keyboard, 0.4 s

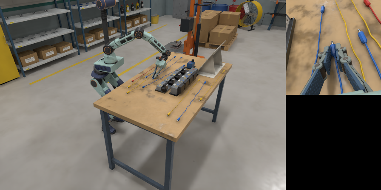R 94 922 1820, -46 57 -68, -83 0 56, 13. Base. Camera 944, -1 53 85, 100 2 0

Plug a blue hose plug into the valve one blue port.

> d5 r19 w1 i5 e6 l5 x13
